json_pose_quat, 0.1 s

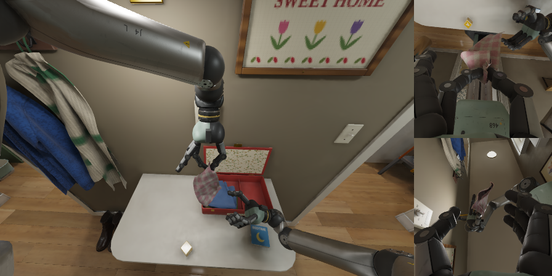R 393 -84 276, -2 86 50, -100 -1 -1, 72, tips 0 -47 145, 23 42 146, 0 42 146, -23 42 146. L 418 12 479, -34 -1 -94, 2 -100 0, 1, tips 0 12 144, 23 -78 145, 0 -6 144, -23 -89 140. Base. Camera 140 2 824, 77 4 -64, 5 -100 0
{"right": {"position": [0.393, -0.084, 0.276], "rotation": [0.611, -0.358, 0.347, 0.615], "gripper": 0.072, "thumb": [0.000, -0.047, 0.145], "index": [0.023, 0.042, 0.146], "middle": [0.000, 0.042, 0.146], "ring": [-0.023, 0.042, 0.146]}, "left": {"position": [0.418, 0.012, 0.479], "rotation": [0.002, 0.985, 0.007, -0.174], "gripper": 0.001, "thumb": [0.000, 0.012, 0.144], "index": [0.023, -0.078, 0.145], "middle": [0.000, -0.006, 0.144], "ring": [-0.023, -0.089, 0.140]}, "base": [0.000, 0.000, 0.000]}

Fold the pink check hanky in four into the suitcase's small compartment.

{"right": {"position": [0.395, -0.072, 0.277], "rotation": [0.631, -0.327, 0.317, 0.628], "gripper": 0.064, "thumb": [0.000, -0.043, 0.145], "index": [0.023, 0.039, 0.146], "middle": [0.000, 0.039, 0.146], "ring": [-0.023, 0.039, 0.146]}, "left": {"position": [0.420, 0.015, 0.484], "rotation": [-0.010, 0.983, -0.053, -0.174], "gripper": 0.000, "thumb": [0.000, 0.002, 0.140], "middle": [0.000, 0.007, 0.138]}}
